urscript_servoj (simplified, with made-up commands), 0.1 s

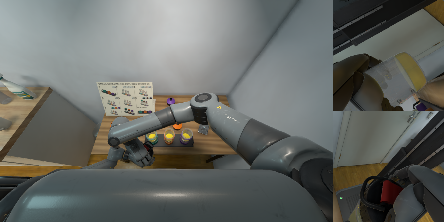R joints 67 -2 -93 87 96 -91 -112, 245 123 1016, 3 -1 -100, -82 -58 -2, 92, tips 16 -11 122, 28 98 125, 6 98 126, -17 94 121. L joints -2 42 -60 63 -39 67 -55, 257 105 879, 46 -86 -23, 89 45 7, 50, tips 19 -10 122, 27 -81 124, 6 -72 127, -15 -77 120. Torso joints 916. Base. Head 0 58. Camera 119 0 1656, 53 0 -85, 0 -100 0
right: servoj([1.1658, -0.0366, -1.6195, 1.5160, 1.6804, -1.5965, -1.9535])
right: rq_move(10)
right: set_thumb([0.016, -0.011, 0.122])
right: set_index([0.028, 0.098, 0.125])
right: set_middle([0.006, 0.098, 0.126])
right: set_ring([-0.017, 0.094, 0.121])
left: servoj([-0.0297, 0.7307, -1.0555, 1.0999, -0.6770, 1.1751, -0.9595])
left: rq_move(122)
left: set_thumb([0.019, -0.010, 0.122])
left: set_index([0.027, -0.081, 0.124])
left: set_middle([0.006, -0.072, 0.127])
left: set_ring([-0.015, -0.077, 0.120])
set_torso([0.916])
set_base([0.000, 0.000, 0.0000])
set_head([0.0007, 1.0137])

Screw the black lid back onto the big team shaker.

right: servoj([1.1614, -0.0411, -1.6209, 1.5066, 1.6832, -1.5976, -1.9543])
right: rq_move(49)
right: set_thumb([0.019, 0.025, 0.125])
right: set_index([0.027, 0.070, 0.127])
right: set_middle([0.004, 0.083, 0.125])
left: servoj([-0.0302, 0.7326, -1.0556, 1.1030, -0.6781, 1.1728, -0.9572])
left: rq_move(162)
left: set_thumb([0.019, -0.054, 0.111])
left: set_index([0.025, -0.061, 0.121])
left: set_middle([0.006, -0.044, 0.118])
left: set_ring([-0.015, -0.072, 0.120])
set_base([0.000, 0.000, -0.0002])
